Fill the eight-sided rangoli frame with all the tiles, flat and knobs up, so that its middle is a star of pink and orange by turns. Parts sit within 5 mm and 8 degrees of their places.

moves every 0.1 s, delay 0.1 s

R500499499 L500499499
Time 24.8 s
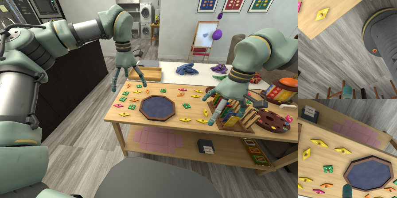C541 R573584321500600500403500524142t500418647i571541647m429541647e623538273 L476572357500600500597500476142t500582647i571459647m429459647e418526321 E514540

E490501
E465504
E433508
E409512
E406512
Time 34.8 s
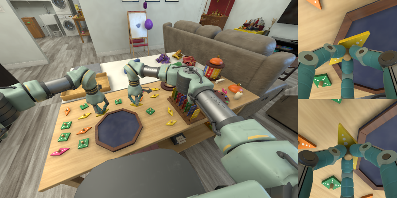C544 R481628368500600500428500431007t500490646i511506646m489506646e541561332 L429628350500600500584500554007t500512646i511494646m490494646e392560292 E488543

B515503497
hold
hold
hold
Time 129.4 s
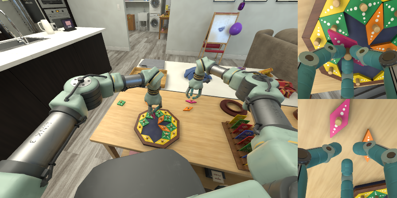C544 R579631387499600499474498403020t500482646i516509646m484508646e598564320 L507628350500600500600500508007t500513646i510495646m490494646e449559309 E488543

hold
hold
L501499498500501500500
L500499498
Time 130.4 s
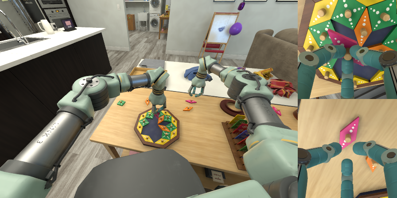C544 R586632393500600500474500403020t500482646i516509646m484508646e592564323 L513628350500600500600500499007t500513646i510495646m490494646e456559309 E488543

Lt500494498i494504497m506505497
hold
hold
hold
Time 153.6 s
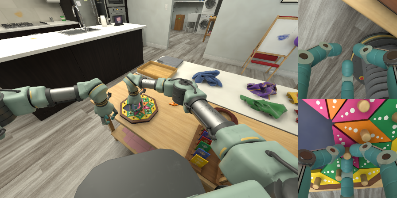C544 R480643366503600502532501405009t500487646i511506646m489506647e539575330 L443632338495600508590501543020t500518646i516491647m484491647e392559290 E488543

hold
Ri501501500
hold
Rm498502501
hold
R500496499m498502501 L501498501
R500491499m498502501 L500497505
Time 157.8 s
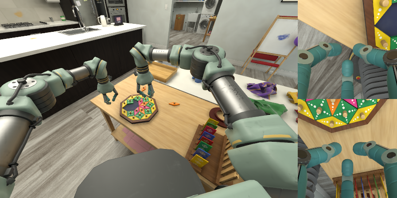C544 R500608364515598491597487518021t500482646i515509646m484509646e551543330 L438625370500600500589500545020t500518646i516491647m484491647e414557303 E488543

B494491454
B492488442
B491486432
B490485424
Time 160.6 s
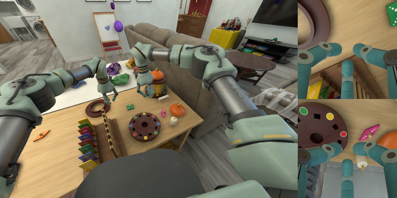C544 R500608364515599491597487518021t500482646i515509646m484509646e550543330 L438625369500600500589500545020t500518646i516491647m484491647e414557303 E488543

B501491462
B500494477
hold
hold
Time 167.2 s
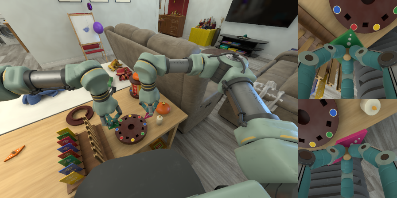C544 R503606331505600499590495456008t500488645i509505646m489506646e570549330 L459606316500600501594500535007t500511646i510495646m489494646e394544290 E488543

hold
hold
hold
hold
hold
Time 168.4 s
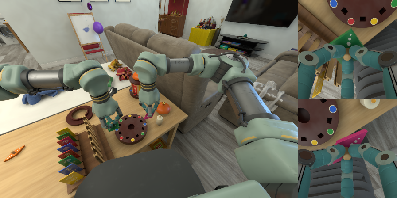C544 R503605329505600499588495452008t500488645i509505646m489506646e570548330 L460605313500600500594500534007t500511646i510495646m489494646e394543290 E488543

B495514502
B490526504
R496497496500500500500 B486536506
B482546508
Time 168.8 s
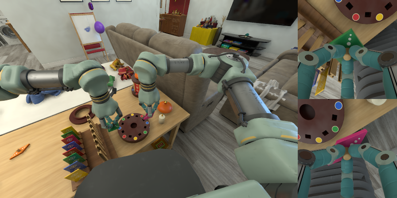C544 R502605328505600498588495452008t500488645i509505646m489506646e570548330 L459605313500600499594501534007t500511646i510495646m489494646e394543290 E488543

Lm507503496 B480555509
R500499499 B477561510
B475565511
B474567512
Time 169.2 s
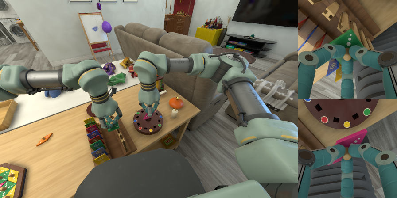C544 R503605328505600498588495452008t500488645i509505646m489506646e573549331 L460605313500600500594500534007t500511646i510495646m489494646e396543292 E488543

B474568512
B475566511
B476562511
B479557510
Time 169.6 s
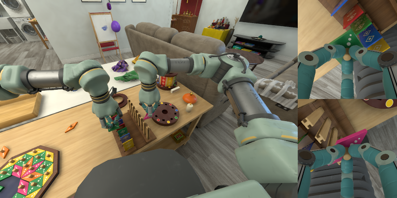C544 R503605329505600499588495452008t500488645i509505646m489506646e574549332 L460605314500600500594500534007t500511646i510494646m489494646e397543293 E488543

B481549509
B485540506
B489529505
B494518503
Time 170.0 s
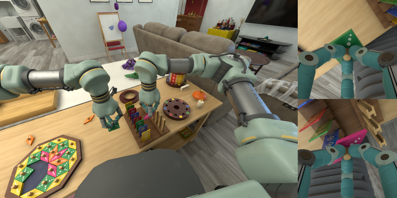C544 R504605329505600499588495452008t500488645i509505646m489506646e573549331 L461605314501600500594499534007t500511646i510494646m489494646e397543292 E488543

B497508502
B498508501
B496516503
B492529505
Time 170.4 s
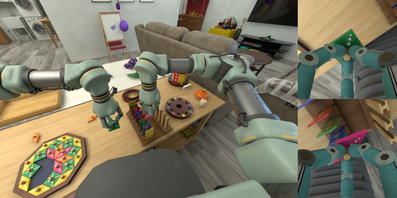C544 R503605329504600498588495452008t500488645i509505646m489506646e570549329 L460605314500600500594500534007t500511646i510494646m489494646e394543290 E488543

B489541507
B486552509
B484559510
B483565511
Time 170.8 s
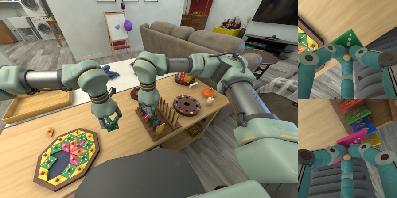C544 R502605328505600498588495452008t500488645i509505646m489506646e568548330 L459605313500600500594500534007t500511646i510494646m489494646e392543289 E488543

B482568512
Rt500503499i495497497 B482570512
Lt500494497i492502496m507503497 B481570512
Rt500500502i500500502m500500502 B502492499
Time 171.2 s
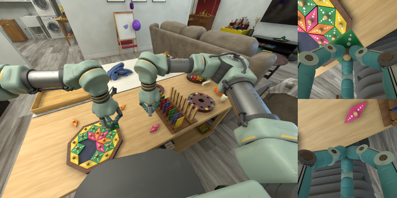C544 R503605329505600498588495452000t500491644i506503644m493504644e574549331 L460605313500600500594500534007t500511646i510494646m489494646e397543292 E488543

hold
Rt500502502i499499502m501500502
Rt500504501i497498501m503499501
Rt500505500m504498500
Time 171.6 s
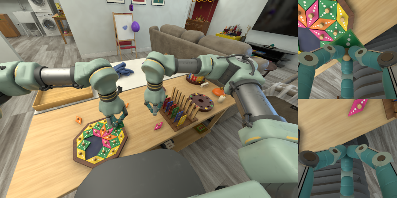C544 R512605331505600499588495452001t500491647i507504647m492504647e584550330 L469605316500600500594500534007t500511646i510493646m489493646e407542296 E488543

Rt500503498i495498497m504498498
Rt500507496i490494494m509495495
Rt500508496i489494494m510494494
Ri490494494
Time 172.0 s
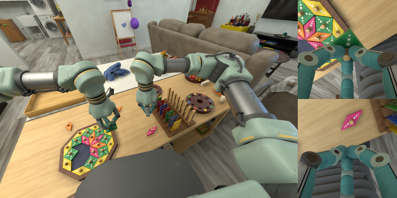C545 R501605326506600498588494452000t500492647i506503647m493503647e568548326 L457606311501600499594499534007t500511646i510493646m489493646e392543285 E488543

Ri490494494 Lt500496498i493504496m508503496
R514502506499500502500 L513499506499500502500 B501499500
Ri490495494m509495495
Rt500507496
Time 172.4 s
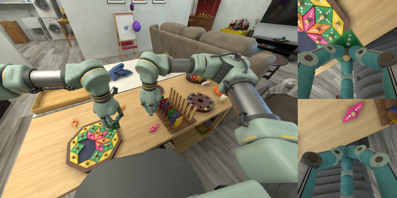C544 R503605330504600499588496452000t500493647i505503648m493503647e569549330 L459605314499600500594501534007t500511646i510494646m489493646e392543292 E488543

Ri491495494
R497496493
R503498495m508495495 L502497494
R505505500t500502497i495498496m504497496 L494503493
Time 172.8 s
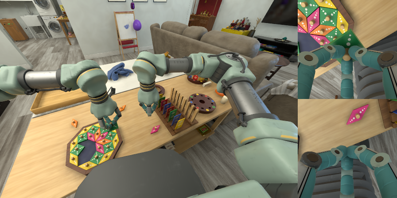C544 R503604328505600499588495453000t500493647i505503647m493503647e570548330 L459605313501600500594499534007t500511646i510494646m489493646e394543290 E488543

R506513502500500501500t500494499i504503498m496502498 L481509488500499500500
R508524503t500488500i510507500m490505500 L463517478
R510532501501500502500i511507501m490506501 L449523468501498500500
R512538501501500502500i508505501 L442528462
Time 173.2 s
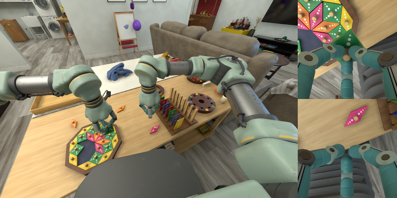C544 R504609329504600499588495453012t500484646i511507646m488506646e570551330 L452608309501600500594500535007t500511646i510494646m489493646e388544286 E488543

R514541501502499503500m497502500 L439532460501498500500
R514542502i501500500 L440534460
R515542502501499502500 L441536461500498501500
R512537502501500502500t500501500m501500500 L448534465
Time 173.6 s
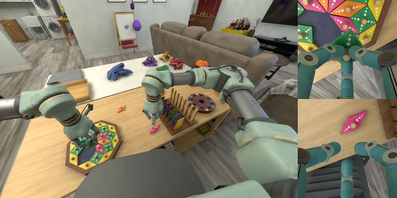C544 R507620330502600500588498453023t500481646i516510647m483509646e576559329 L436617300501600501593499537007t500511646i510494646m489493646e373551270 E488543

R511530501501500502500i499499500 L457528471
R507519500 L471519480
R505510500
hold
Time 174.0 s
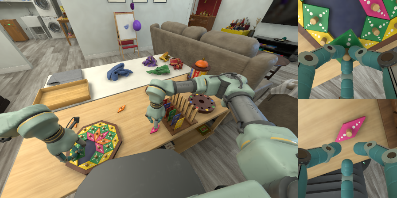C544 R510630330500600501588500453021t500481646i516510647m484509646e580566328 L422627290500600501593499538007t500511646i510494646m489493646e363557253 E488543

hold
hold
L501499499500499500500
hold
hold
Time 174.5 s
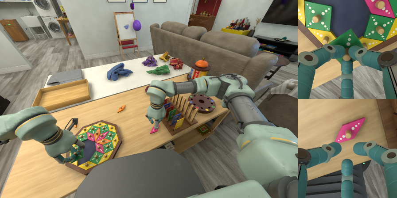C544 R511632331500600501588500453021t500481646i516509647m484509646e581567328 L420628289500600501593500538007t500511646i510494646m489493646e362557251 E488543

R501512501 L501512501499501501500
R501525503 L502525502497502501500
R502535502 L502534502
R501535502t500504500i497498500m503499500 L502534502
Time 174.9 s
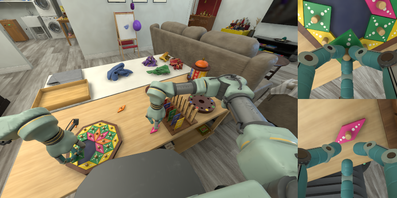C544 R511634331500600501588500453021t500481646i516509647m484509646e581568328 L420631289500600500593500538007t500511646i510494646m489493646e362558252 E488543

R501527500i496497500m504498500 L501528500
R501518499t500505500i496497500m504498500 L501521499
R501511498t500505500i495497500m504498500 L500513497
R501505499t500505500i495497500m504498500 L500508495t500497498i494503497m506503497
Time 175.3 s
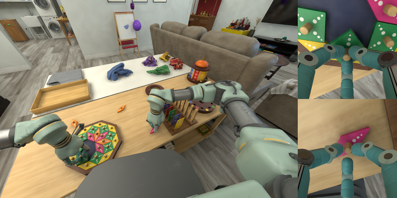C544 R511644331500600501588500453013t500486646i512507647m487507646e580574327 L420640290499600498593501537007t500511646i510494646m489493646e364564254 E488543

Rt500499500i500500499m504498500 Lt500499499i498501499m502501499
Rt500502499i496498498m503498499 L500503495t500501500i500499500m499499501
Rt500506497i492496495m507496495 Lt500502500i500498500m497498501
Rt500505498i494497497m505497497 Lt500502500i500499499m496498500
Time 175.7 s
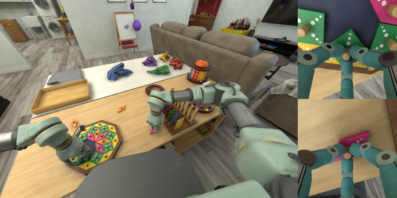C544 R511645331500600501588500453010t500487647i511506647m489506647e580575327 L420642289499600499593501537009t500512646i512494647m491494646e363565254 E488543

Lm496498501
Rm505497497
Lt500501500m496498501
Lm496498502
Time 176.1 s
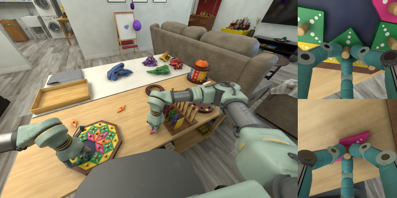C544 R511645332500600501589500453008t500488646i510506646m489506647e580575327 L420643289499600498593501537013t500514646i514492647m489493645e363565254 E488543

Lm495498502
Lm498500501
Rt500504498i494497497 Lt500497501i497502500m501502501
Rm506497497 L500497502i496503500m503502501
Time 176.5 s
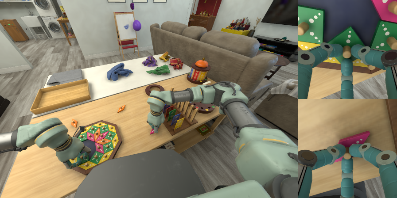C544 R511645332500600501588500453008t500488646i510506646m489506646e580575327 L420643289499600498593501537015t500515646i514492646m487492646e363565254 E488543

L500496503t500501500i501500500m503502500
L500496504m505503500
Rt500505498i494496497m506496497 L500497502m505503500
hold
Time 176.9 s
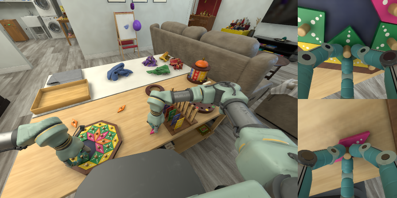C544 R511645332500600501588500453008t500488646i510506646m489506646e580575327 L420643289499600498593501537012t500515647i513492647m489494647e363565254 E488543

Lm505503499
Lt500497499i496502498m504502497
Rm507496496 Lt500497500i497502500m503502500
Rt500505497i493496496 Li496502500
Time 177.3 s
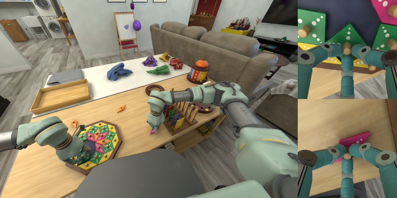C544 R511645332500600501588500453008t500489646i510506646m489506646e580575327 L420642290499600498593501537008t500515646i514492646m495497646e363565254 E488543

Lt500499499i498502499m503502499
L501498499t500496497i494504496m507504495
R501494500 L501494499
R501487500 L501486499t500494498i494504497
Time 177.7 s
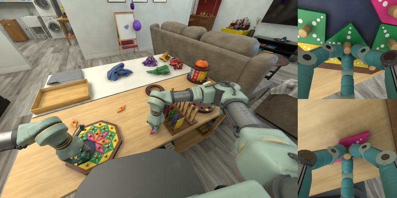C544 R511645332500600501588500453008t500489646i510506646m489506646e580575327 L420642290499600498593501537004t500514646i512493646m497499646e363565254 E488543

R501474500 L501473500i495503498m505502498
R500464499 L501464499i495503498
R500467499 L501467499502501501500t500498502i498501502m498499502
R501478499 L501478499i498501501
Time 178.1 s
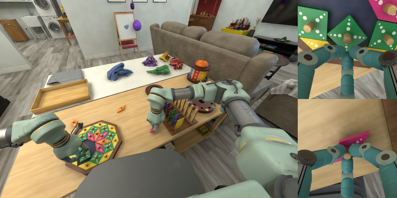C544 R511641332500600501589500453008t500488646i510506646m489506646e581572327 L420638290499600498593501537000t500511645i510495645m498499645e363562253 E488543

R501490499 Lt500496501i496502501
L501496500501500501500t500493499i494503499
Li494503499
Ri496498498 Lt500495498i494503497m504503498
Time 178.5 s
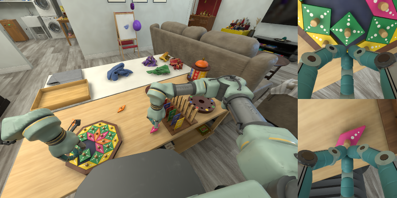C544 R511635332500600501589500453002t500491645i507504645m492505645e581568328 L420631290499600500593501536001t500510648i509495648m496497647e363559253 E488543

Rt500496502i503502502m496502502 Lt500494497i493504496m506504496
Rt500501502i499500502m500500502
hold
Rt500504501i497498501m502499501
